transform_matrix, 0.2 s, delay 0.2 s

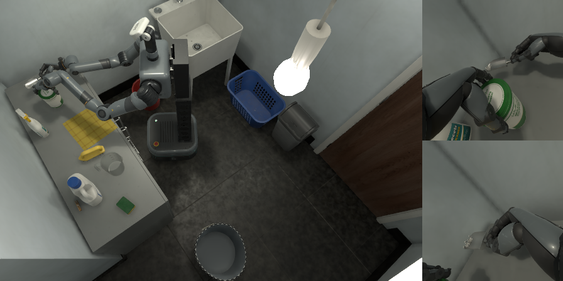R 821 -114 109, 58 79 -20, 79 -61 -7, 0, tips 17 37 123, 23 46 120, 6 57 124, -14 42 56. L 747 24 135, 7 -3 -100, -96 26 -7, 96, tips 16 9 122, 30 -111 121, 6 -113 121, -18 -106 121. Base. Camera -109 1092 1711, -10 -39 -92, -99 8 7
right matrix: 0.174 0.793 0.584 0.821 0.120 -0.606 0.786 -0.114 0.977 -0.066 -0.200 0.109; gripper: 0.000; thumb: 0.017 0.037 0.123; index: 0.023 0.046 0.120; middle: 0.006 0.057 0.124; ring: -0.014 0.042 0.056
left matrix: -0.265 -0.962 0.069 0.747 -0.964 0.263 -0.032 0.024 0.012 -0.075 -0.997 0.135; gripper: 0.096; thumb: 0.016 0.009 0.122; index: 0.030 -0.111 0.121; middle: 0.006 -0.113 0.121; ring: -0.018 -0.106 0.121
base: 0.000 0.000 0.000

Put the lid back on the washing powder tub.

right matrix: 0.173 0.793 0.584 0.821 0.119 -0.606 0.787 -0.114 0.978 -0.066 -0.200 0.109; thumb: 0.024 0.078 0.099; index: 0.023 0.034 0.113; middle: 0.006 0.028 0.103; ring: -0.013 0.042 0.056
left matrix: -0.265 -0.962 0.069 0.747 -0.964 0.264 -0.032 0.023 0.013 -0.075 -0.997 0.132; gripper: 0.090; thumb: 0.015 0.002 0.123; index: 0.030 -0.103 0.123; middle: 0.006 -0.108 0.122; ring: -0.018 -0.101 0.123
